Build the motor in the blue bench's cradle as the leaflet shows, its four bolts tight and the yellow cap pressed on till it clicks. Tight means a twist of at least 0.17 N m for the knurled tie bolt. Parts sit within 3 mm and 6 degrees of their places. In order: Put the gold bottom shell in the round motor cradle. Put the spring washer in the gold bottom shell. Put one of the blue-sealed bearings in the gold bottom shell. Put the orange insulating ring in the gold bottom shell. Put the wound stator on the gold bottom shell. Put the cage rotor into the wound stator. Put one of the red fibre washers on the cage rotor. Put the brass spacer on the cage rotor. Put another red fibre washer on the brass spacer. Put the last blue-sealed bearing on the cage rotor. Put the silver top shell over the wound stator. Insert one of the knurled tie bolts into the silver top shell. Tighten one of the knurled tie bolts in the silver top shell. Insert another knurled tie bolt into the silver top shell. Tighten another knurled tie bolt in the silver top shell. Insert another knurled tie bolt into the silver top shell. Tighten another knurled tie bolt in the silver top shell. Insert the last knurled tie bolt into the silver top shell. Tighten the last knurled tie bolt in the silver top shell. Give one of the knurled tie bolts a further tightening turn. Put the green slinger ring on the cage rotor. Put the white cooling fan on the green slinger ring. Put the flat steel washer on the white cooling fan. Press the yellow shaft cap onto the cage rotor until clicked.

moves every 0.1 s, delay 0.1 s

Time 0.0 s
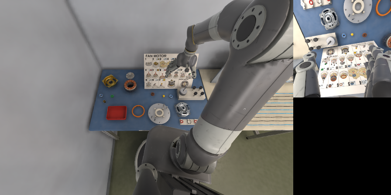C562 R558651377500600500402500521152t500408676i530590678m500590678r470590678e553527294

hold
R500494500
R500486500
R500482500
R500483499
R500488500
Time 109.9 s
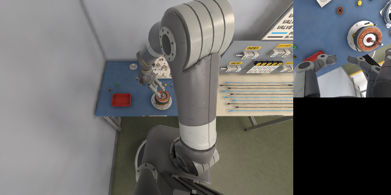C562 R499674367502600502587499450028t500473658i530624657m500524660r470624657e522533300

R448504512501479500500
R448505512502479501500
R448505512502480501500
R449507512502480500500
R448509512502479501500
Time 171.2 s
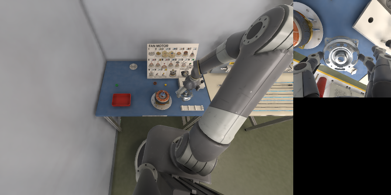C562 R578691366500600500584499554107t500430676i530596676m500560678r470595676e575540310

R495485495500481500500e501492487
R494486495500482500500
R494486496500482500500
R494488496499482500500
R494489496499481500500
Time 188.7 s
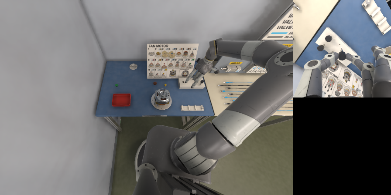C562 R601679393500600501422500438018t500478675i530596676m500520677r470596676e607561307

R458483484500528500500t500511496m500483493
R455487483500528501500m500483494
R453489482499528501500
R453492481499528501500
R453495481499529501500
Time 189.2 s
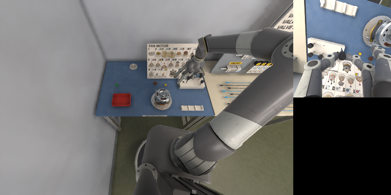C562 R578670384500600500401500486018t500478675i530594677m500520677r470594677e595547303

R453496482500529501500
R455498483500528500500
R459500484499527500500
R464501486499527501500e482492501
R472501489500523501500t500510496m500484494e487495500
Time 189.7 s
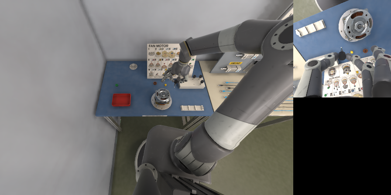C562 R555668375501600500406501535018t500478675i530594677m500520677r470594677e579538302

R482502492500516501500
R489502496500509501500
hold
hold
hold
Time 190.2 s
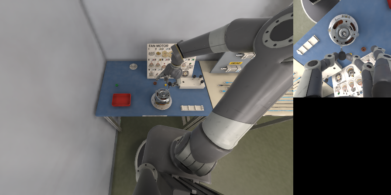C562 R543669371500600500422500562018t500478675i530594677m500520677r470594677e575536302

hold
hold
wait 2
R500508498502500501500
R500516497504500502500
R501516498503500502500
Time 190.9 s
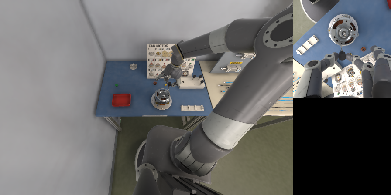C562 R543670371499600501422499562018t500478675i530594677m500520677r470594677e575536303

R501511500
R500511500
R499514500
R499514500
R501513500
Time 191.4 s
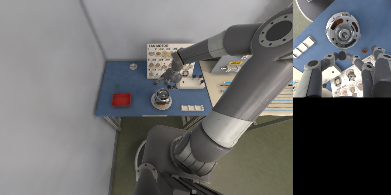C562 R543679370497600504422496562018t500478675i530594677m500520677r470594677e577539306

R500510500
R500506500
hold
hold
Rt500511496m500483493
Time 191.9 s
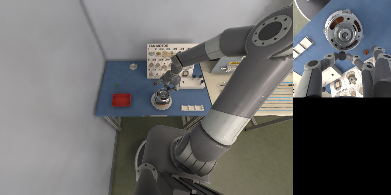C562 R544683370497600504422496562018t500478675i530594677m500520677r470594677e577541309

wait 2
R499501501495522496500t500509497m500486495
R499501502490544493500t500507498m500488496
R499501502492553495500t500506499m500490497
R501501501495555498500t500506498m500492498e490502507
R502501500497555500500t500506498m500495499
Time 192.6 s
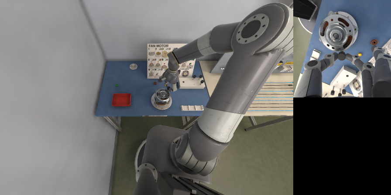C562 R544683371503600494465507593019t500476676i530594677m500519677r470594677e569542313

R502501500498555500500
R501501500498555501500m500495499
R501501499499555501500i500501499m500496499r500501499
R502501499499555501500i500502499r500502499e496495494
R501501499499555502500t500505498
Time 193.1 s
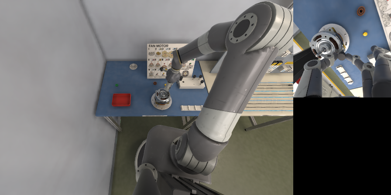C562 R544683371494599491556511582020t500476676i530594677m500519677r470594677e565540314

R501500499500555502500i500502499r500503499
R501500499500555501500
R500500499500555501500i500502499r500502499
R500500499500554500500t500506498i500502499m500496499
R500500499498548497500i500502499r500501499
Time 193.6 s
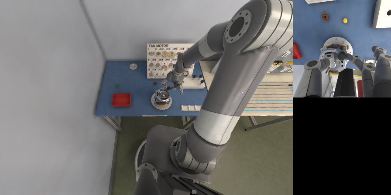C562 R544683370487599502597514481020t500476676i530597675m500520677r470598675e559536309

R499500500496541494500e468497501
R498500501493537492500
R499500502488535490500
R499499502484533489500
R499500502486526491500
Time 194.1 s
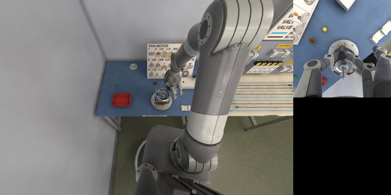C562 R544683370500600497555498416020t500477675i530599674m500520677r470599674e542537312

R500500501493513495500
hold
hold
hold
R501501499t500502499m500497499
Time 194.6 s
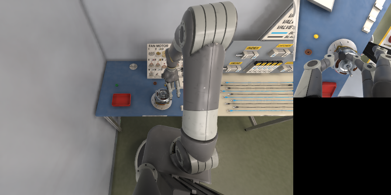C562 R543683371506599484532483407020t500477675i530599674m500521678r470599674e535541316

R501501499501496501500t500501500m500499500
R502501497507484505500t500499500m500501500
R502501496514473509500t500497500m500503500e528482480
R502500496516467510500e537483479
R502500498512463510500
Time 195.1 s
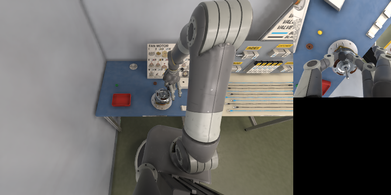C562 R544684370501600495553495415023t500475675i530599674m500522678r470599674e541537312

R502500500508461509500
R502500501505457506500
R501500501502451503500
R500500501500447502500
R500500503500445501500
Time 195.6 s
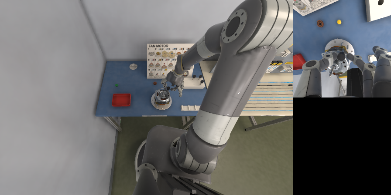C562 R544684370487599503597513479027t500473675i530599674m500524678r470599674e559536310

R500500502500444501500
R499499502500443500500e516511510
R498500502500444500500
R498500502500444500500
R498500501499444500500i500502499r500502499
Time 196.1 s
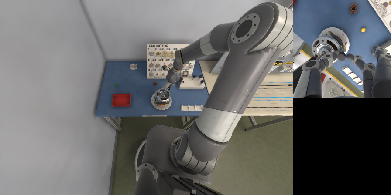C562 R544684371491599490565514575027t500473675i530599674m500524678r470599674e568542314

R498500500499444499500i500506497r500506497
R498500500500444500500i500507496r500507496
R497500499500444500500i500509495m500501500r500509495e503504502
R499500499503445502500
R501499498509448507500t500500501i500509495r500508495
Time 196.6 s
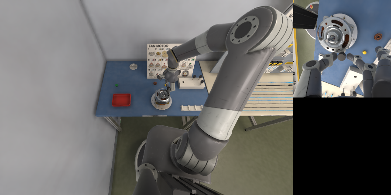C562 R543684371503599486474514596027t500474675i530604671m500524678r470605671e570545317

R502498497512452512500i500506496r500506496
R503499497510458514500
R503500499508462515500i500505496r500506496e552513483
R502501500504461511500t500499500i500508494r500508494e552524491
R501500500501458505500i500508494r500507494
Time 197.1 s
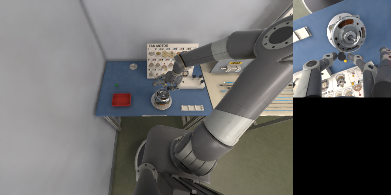C562 R543683370488599503405488530028t500473676i530615665m500525678r470615664e587545308

R499500501500456501500i500505495r500505495
R498500502500455500500i500503497r500504497
R500500501500454500500i500503497e510520513
R501500500499453500500r500501499
R500501500499452500500
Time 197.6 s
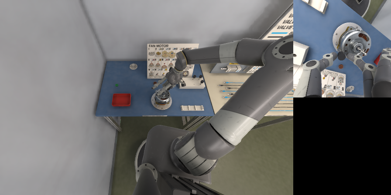C562 R544683370485599492416483449029t500473676i530621661m500525678r470625657e600557311

R497501501500450500500i500505496r500501499e508524514
R498500500500450500500r500503497e519536513
R501500500500458499500i500502498r500503497e515531511
R500500500500478499500r500504496
R498500500500494499500r500503497
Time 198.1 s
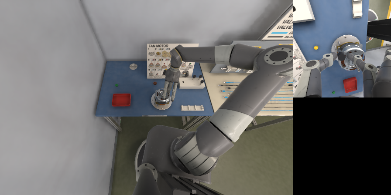C562 R544683370497599483489483402029t500472676i530625657m500525678r470621660e605571317

Rr500503497
hold
Rt500502500m500499500r500505495
R499500500t500504499i500498502m500495499r500504496
R499500500500501500500t500502500i500500499m500498500r500506495
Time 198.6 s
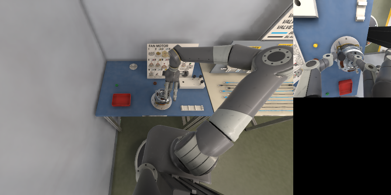C562 R544683370499599483494483402029t500472676i530625657m500525678r470619662e605571318

Rt500502500i500499500m500498500
R500500500500501500500t500504499i500497503m500496499r500503497
R500500499500501500500t500505498i500494505m500494498r500496503
R500500499500501500500t500506498i500492506m500494498r500492506
R500500500500501500500i500491507r500494505
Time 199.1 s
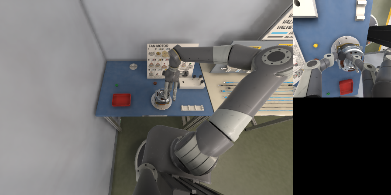C562 R543683371499599483492483402022t500475676i530623658m500521677r470621660e605571318

R500500499500509500500i500496503r500498502e505503498
R501500499500528500500
R501500499500545500500i500501499r500499500e499484488
R501500498500553500500e480460486
R500500498500555500500r500497502e464447485
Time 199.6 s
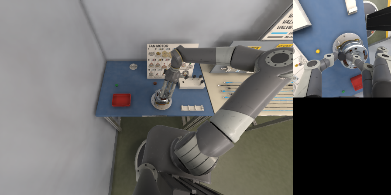C562 R543684370493599485455483412021t500476675i530609670m500520677r470612668e606569316

R500500498500555501500r500494504e454447487
R500499498500554501500e451454488
R500499498500553500500r500497502
R500499499500551500500
R499499499499544496500r500499500
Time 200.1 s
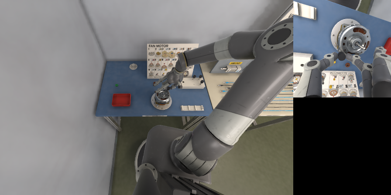C562 R544684370484599498402484494020t500476675i530606672m500520677r470605672e585545309

R498500500497536490500r500499500
R497500501495532487500t500504499r500499500
R497500502492536487500m500495499r500497501
R498500503489543487500
R499500503490549491500r500496502
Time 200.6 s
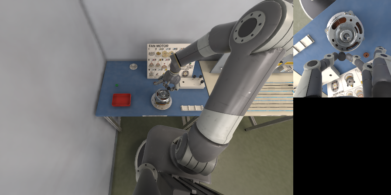C562 R543684371500600498423501563020t500476676i530606672m500520677r470603672e564539312

R501500502494554496500
R502500501498556499500
R502500500500556500500
R502500499500556500500
R502500499500556500500
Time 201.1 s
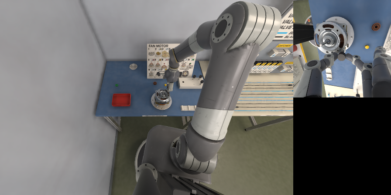C562 R543684371498599486514514598021t500476676i530606672m500520677r470600674e556541316

R502500499500556500500
R502500498500556500500
R501500498500556500500
R501500497500556500500
R501500497500556501500
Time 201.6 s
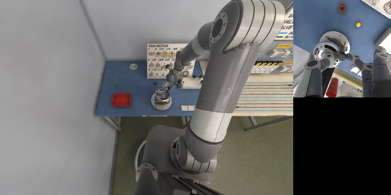C562 R544684371487599495593514534021t500476676i530606672m500520677r470600674e552538313

R500500497500556500500
R499500498499552498500
R498500499497544495500
R498499499494539493500
R498499500490535491500
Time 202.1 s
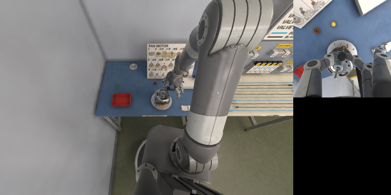C562 R544684370490599506583512446021t500476676i530606672m500520677r470600674e541535309

R498500502486532490500
R499500503485530490500e468522519
R500500502489520493500
hold
hold
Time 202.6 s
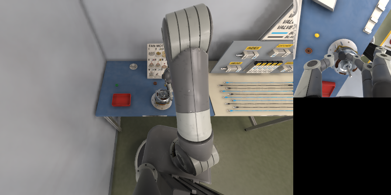C562 R544683370505599486536486408021t500477675i530606672m500521678r470599674e524543315

Rt500503499
R501501499501497501500t500501499i500502499m500498499
R501501498507485504500t500499500i500501500m500501500
R502501496514473508500t500498500m500502500
R503500496516468510500t500497500m500503500
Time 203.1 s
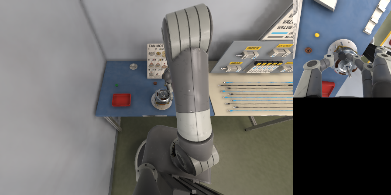C562 R544684370504599489542488410022t500476675i530606671m500522678r470599674e525541314

R503500498512464509500
R502500500508461508500i500502499m500502500r500502499
R501500501505457507500
R501499501502450504500i500506496r500507496
R501499502500445502500i500510493r500514491
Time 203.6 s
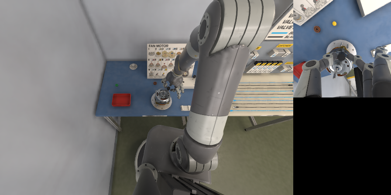C562 R544684370488599505590513459028t500473675i530606671m500525678r470601673e545535309

R500500503500444501500i500510493r500514491
R500500502500444500500t500500501i500508494r500512492
R499500501500444500500i500506495r500509493
R498500502499444500500i500506495r500506495
R498500502499444500500i500505495r500505496
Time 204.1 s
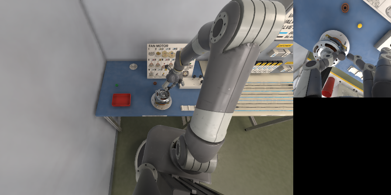C562 R544684371489599492579514559028t500473676i530617663m500525678r470618662e554539314

R498500501500444500500i500505496r500504497
R499500500500444500500i500505496r500503498
R498500500500444500500r500502499e505503503
R498500500500444500500
R499500499503446501500i500502498
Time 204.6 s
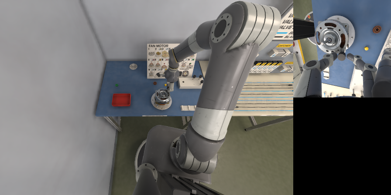C562 R543684371502599486484514598028t500473676i530623659m500525678r470625657e557541317

R500499497509449506500
R501499496511454511500r500502498
R503499498509461513500r500502498
R503499499507467513500
R502500500505467512500
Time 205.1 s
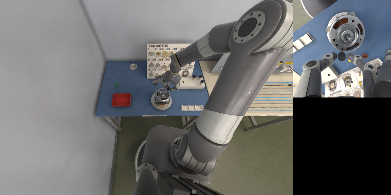C562 R543684371495600502411495546028t500473676i530625657m500525678r470623659e568538310

R501500500502460508500
R501500501500454503500r500503497
R500501502500451501500
R499501501500450500500
R500500500500449500500
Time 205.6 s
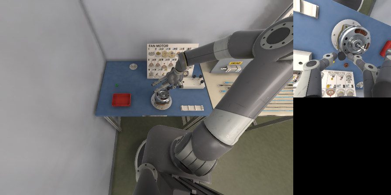C562 R543683370484599495407483468028t500473676i530625657m500525678r470622659e586546310

R499500501500447500500
R499500501500446499500
R498500500500445499500
R499500500500459499500
R499500500499482499500
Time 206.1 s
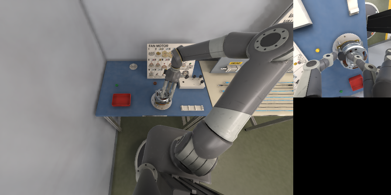C562 R544683370494599485468484407028t500473676i530625657m500525678r470622659e589553317

hold
R500500500500501500500
R500500500
Rt500502500m500499500r500502498
Rm500498500
